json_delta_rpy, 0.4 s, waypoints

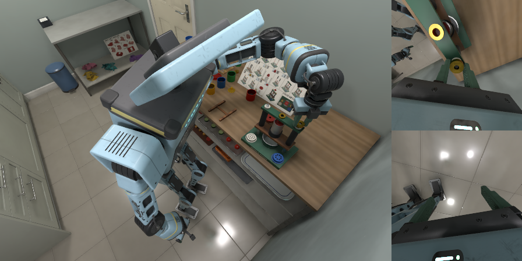R 118 -300 393, 0 0 -100, -2 -100 0, 110. L 519 173 1106, 0 0 -100, 94 34 0, 31. Base. Camera 354 -405 1716, -29 53 -80, 92 39 -8

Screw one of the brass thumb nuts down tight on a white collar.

{"right": {"position": {"x": 0.1, "y": 0.1, "z": 0.0}}, "left": {"rotation": {"roll": 0.0, "pitch": 0.0, "yaw": -28.8}, "grip": 0.21}, "base": {"forward": -0.1, "left": 0.1, "turn_left": 0.0}}
